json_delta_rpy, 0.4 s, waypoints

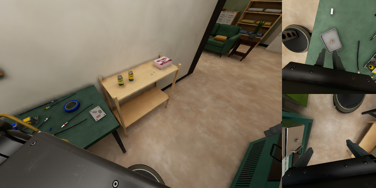R 414 -455 265, 0 0 -100, 0 100 0, 110. L -19 636 114, 0 0 -100, 44 90 0, 24. Base. Camera 126 25 630, 65 22 -72, 32 -95 0

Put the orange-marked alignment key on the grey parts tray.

{"right": {"position": {"x": 0.0, "y": 0.2, "z": 0.2}}, "left": {"position": {"x": 0.2, "y": -0.5, "z": 4.6}, "rotation": {"roll": -0.1, "pitch": 0.0, "yaw": 0.0}}}
